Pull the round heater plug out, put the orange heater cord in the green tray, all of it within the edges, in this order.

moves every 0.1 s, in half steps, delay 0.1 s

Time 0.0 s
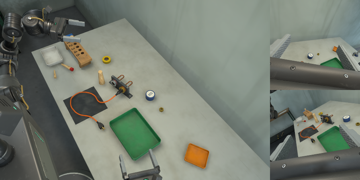C555 R505703319473514595595517525110e508735211 L444658444599514499499495400110e340699442

hold
B498500505
B494500519
B488500537
R494498502 L492498500 B482499553
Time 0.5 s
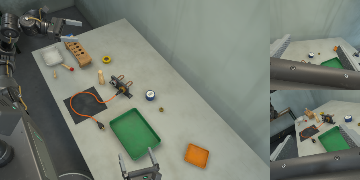C555 R502703323468514594594518529110e510735215 L435659445599514504504495400110e330699437

L488498500 B479499562
B478499566
B479499562
B482499554
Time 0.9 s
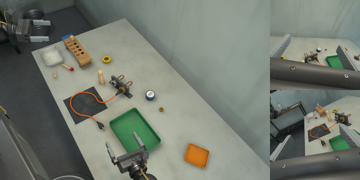C555 R486703337451514586587517546110e515736233 L397658445597514522523495403110e298699418

B487499539
L504500500 B493500520
R504502500
L510502502
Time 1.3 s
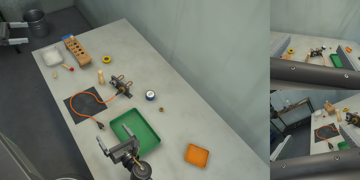C555 R479703342445514582583517553110e516736240 L382658442595514529530495405110e285699408

hold
R500498498
hold
hold
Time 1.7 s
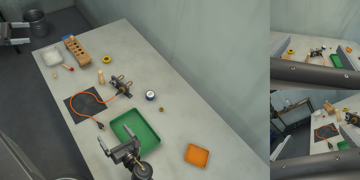C555 R480703341445514582583517553110e516735240 L383658442595514529530495405110e286699408

hold
R502502504500502500497
R497504522496508500500
R493508544494516498493
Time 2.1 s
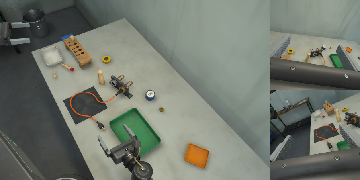C555 R480703343447514583584518551107e516736241 L384658442595514529530495405110e286699408

R490514568490524496500
R488520584486532496495
R487522592484536496500
R485520590484536496495
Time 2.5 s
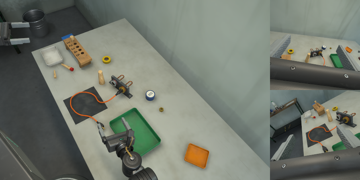C555 R478707358464523590593519532098e516736258 L384658442595514529530495405110e286699408

R482520587484536496500e503474612
R482522587484538494496e513454610
R484526584484538494500e517436606
R486528582484538496495e515422610
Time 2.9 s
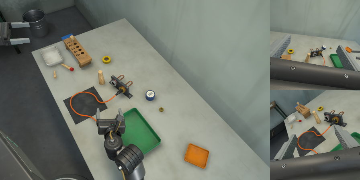C555 R474711375487533594598519507089e517729280 L383658442595514529530495405110e286699408

R490530580484538496500e509406616
R492534576484538494496e502390624
R496536576484538494500e488380628
R498540576484538494495e464374633
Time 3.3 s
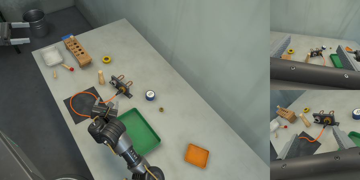C555 R472718391512543590597515480080e517709303 L384658442595514529530495405110e286699408

R500542572484536496500e447362624
R504546570484536496496e431354614
R512556572484538494500e417378604
R516566572484538494497e401416591
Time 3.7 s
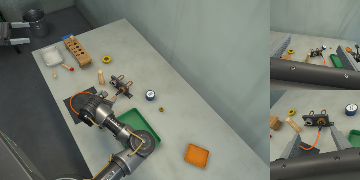C555 R472727405534550579589509456071e504684325 L383658442595514529530495405110e286699408

R516572570484536496500e396454577
R518568564486532498500e402488563
R513558550488526498500e421514544
R511544534490520498500
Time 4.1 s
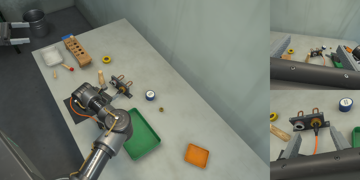C555 R475740418552556565577502437068e486680338 L383659443595514529530495405110e285699409

R505524518
R500514504498504500497
R500504500500500502497
R500502498500500502497
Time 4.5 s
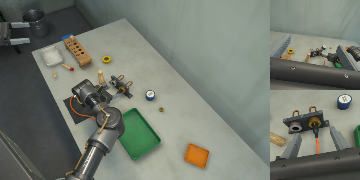C555 R476743421555557561574500433066e481682339 L383659442595514529530495405110e286699408

hold
R498500500
hold
hold
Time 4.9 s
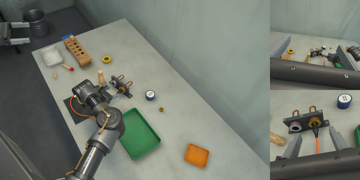C555 R476743421555557561574500433065e481682339 L383658442595514529530495405110e286699408

hold
R506510506500500500496
R512520514500500500489
R519532521
R521536523500500500493
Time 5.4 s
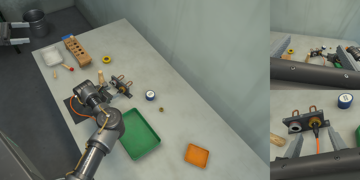C555 R478746422555557561574500433054e481683339 L383658442595514529530495405110e286699408

R523542525
R521542523500500500494
R519540519
R514536516500500500496
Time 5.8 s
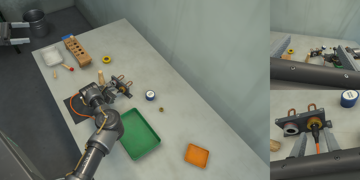C555 R482754427555557560574500433041e479688340 L383658442595514529530495405110e286699408

R510528512
R506520508
R502510504
R500504500
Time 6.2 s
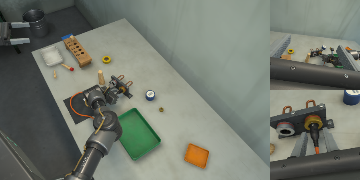C555 R483759430555557560574500433037e477690340 L383659442595514529530495405110e286699408

hold
R502500498500500500463
hold
hold
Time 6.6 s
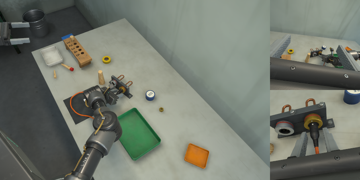C555 R483760430555557560574500433024e478690340 L383658442595514529530495405110e286699408

hold
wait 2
R496498496
R492498492
R486498484
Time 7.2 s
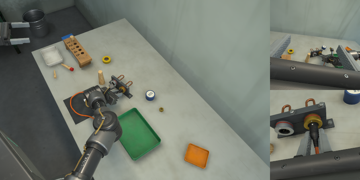C555 R483760430555557560574500433019e478690340 L384659443595514529530495405110e286699408

R479498479
R475498473
R473498473
R467500467
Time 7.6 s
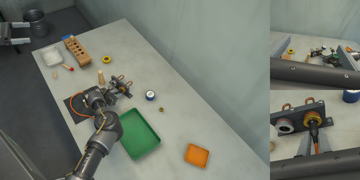C555 R482759428555557561574500433019e479690339 L384659443595514529530495405110e286699408

R463498461
R467498467
hold
R500504502
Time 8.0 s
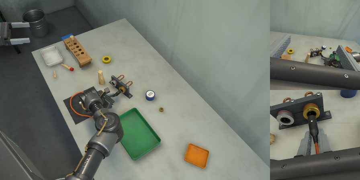C555 R477759422555557561574500433019e479692339 L383658442595514529530495405110e286699408

hold
hold
hold
hold
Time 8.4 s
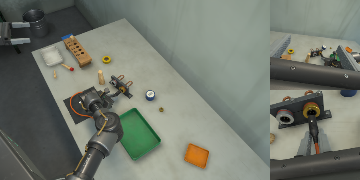C555 R477760423555558560574500433019e479692339 L384659443595514529530495405110e286699408

hold
R498472494
R494440486
R491416480
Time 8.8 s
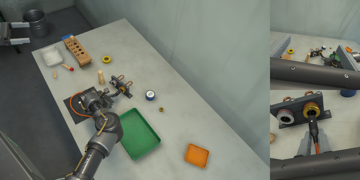C555 R477756422555557561574500433019e481689339 L384659443595514529530495405110e286699408

R493412478e510454502
R497408478e504438502
R503404478502502498500e498408504
R509398476e494380502
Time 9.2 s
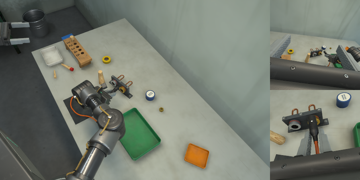C555 R476739418555557561574500433019e482677339 L383658442595514529530495405110e286699408

R513394472502502496500e490366494
R521388469502504496500e491360482
R525386467e491358470
R531384467502504498500e491356458
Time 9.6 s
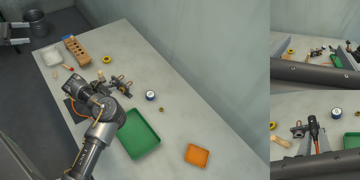C555 R478719413557554562573500432019e481651336 L383658442595514529530495405110e286699408

R531386467502502498500e485360448
R531386469502502498500e478366441
R529384469502502498500e470372433
R525384469502502498500e474390433
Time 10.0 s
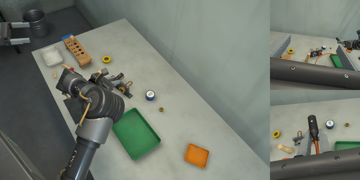C555 R485696407559552562572500431019e477624325 L384659442595514529530495405110e286699408

R521382469504502496500e486410432
R517384472e498430436
R517384472504502496500e488432434
R515382472504502496500e478430431
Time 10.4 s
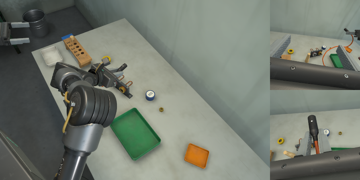C555 R489673401560550562572500430019e475608312 L383658442595514529530495405110e286699408

R515384472504502496500e480440433
R515382472504502498500e490450434
R521384471504502498500e496460436
R527390469504502496500e500464440
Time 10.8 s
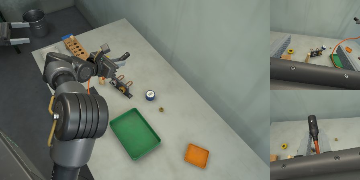C555 R492650396563547563571500429019e472597299 L383658442595514529530495405110e286699408

R533394469e502472442
R537400469502502498500e506476446
R541408469502502498500e517486454
R547418469
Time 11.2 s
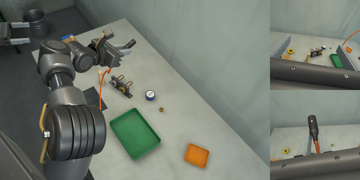C555 R498629390564545563570500428019e474593288 L383658442595514529530495405110e286699408

R551424467502500498500
R555434466
R555444466502502498500
R557456466
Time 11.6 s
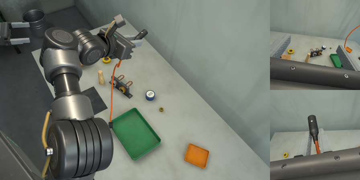C555 R508615383565543563570500428019e478591280 L383658442595514529530495405110e286699408

R557468466
R559484466502500500500
R559496464
R553506466
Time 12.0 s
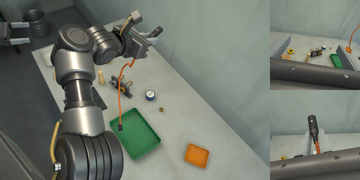C555 R520610377565542563569500428019e485592274 L383659443595514529530495405110e286699408

R545512471e527508471
R539514475500502500500
R535514477
R531514481
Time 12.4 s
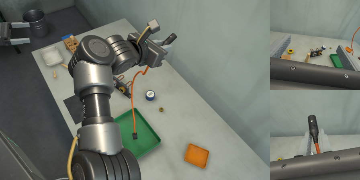C555 R529612371566542562569500427019e490594268 L384658442595514529530495405110e286699408

R530514483
R526514483
R522512485
R516508490
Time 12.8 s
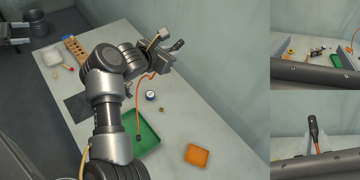C555 R534615368566542562569500427018e494596265 L384658442595514529530495405110e286699408

R510506492
R506504496
hold
hold
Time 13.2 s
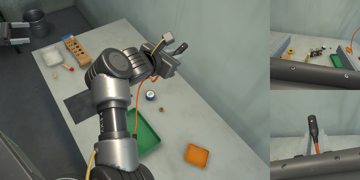C555 R536616367566542562569500427018e496597264 L383658442595514529530495405110e286699408

hold
hold
hold
hold
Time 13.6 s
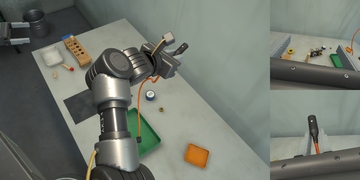C555 R536616367566542562569500427018e496597264 L383658442595514529530495405110e286699408

hold
hold
hold
hold
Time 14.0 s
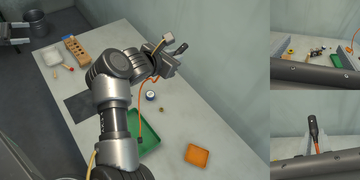C555 R536616367566542562569500427018e496597264 L383658442595514529530495405110e286699408

hold
hold
hold
hold
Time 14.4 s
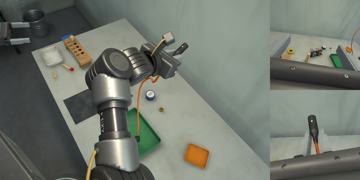C555 R536616367566542562569500427018e496597264 L383658442595514529530495405110e286699408

hold
R497510478498504500500
R493522456498510500500
R488538428496516498500
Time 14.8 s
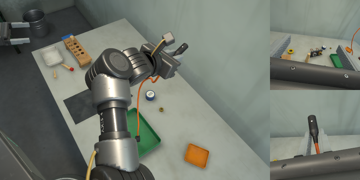C555 R536617365567542561567500426018e496597262 L384659443595514529530495405110e286699408

R483548410496520498500e491490454
R479560403496518500500e493492450
R475568409498516502500e497496452
R474580429504508504500e509506460
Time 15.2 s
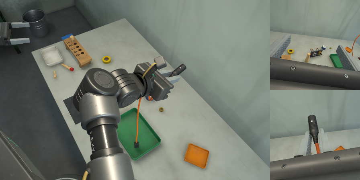C555 R533627348574542552558498419019e495595252 L383658442595514529530495405110e286699408

R475594453508500506500
R484604484506494504500
R498610508504494504500
R515610526500496502500e538528555
